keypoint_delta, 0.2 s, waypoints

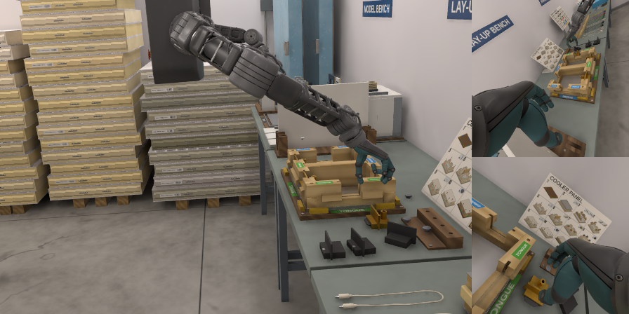R 389 515 1352, -1 100 1, 100 1 2, 55, tips 15 12 124, 24 82 125, 6 82 125, -10 40 66. L 140 313 2056, 0 100 0, -76 0 65, 53, tips 15 -13 124, 23 -80 125, 6 -81 126, -10 -40 66. Base. Camera 657, -2 30 95, 100 6 0

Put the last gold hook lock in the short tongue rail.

R519523480496500499505500499t500500500i500500500m500500500r500500500 L500500500503500497497500503t500500500i500500500m500500500r500500500 B500500500
